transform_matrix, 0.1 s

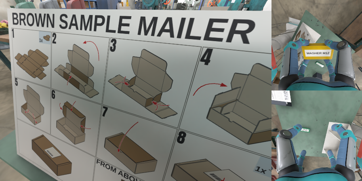R 380 -232 327, 0 0 -100, -50 87 0, 101, tips 0 -57 123, 57 0 123, 0 57 123, -57 0 123. L 373 247 326, 0 1 -100, 50 87 1, 63, tips 0 37 123, 36 0 123, 0 -39 123, -38 0 123. Base. Head 0 40. Camera 161 0 268, 77 0 -64, 0 -100 0
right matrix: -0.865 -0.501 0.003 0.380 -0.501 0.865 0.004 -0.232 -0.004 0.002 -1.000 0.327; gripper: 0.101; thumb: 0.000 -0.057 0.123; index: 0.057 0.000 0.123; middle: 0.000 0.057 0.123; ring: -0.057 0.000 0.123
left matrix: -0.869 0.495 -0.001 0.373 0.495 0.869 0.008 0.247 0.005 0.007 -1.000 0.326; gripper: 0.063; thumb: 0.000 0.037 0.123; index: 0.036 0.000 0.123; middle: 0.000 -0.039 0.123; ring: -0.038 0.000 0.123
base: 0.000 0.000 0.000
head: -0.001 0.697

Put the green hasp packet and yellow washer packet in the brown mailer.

right matrix: -0.865 -0.501 0.003 0.383 -0.501 0.865 0.004 -0.231 -0.004 0.002 -1.000 0.326
left gripper: 0.048; thumb: 0.000 0.024 0.119; index: 0.016 -0.001 0.118; middle: -0.003 -0.018 0.118; ring: -0.018 -0.002 0.118
base: -0.002 0.000 0.005
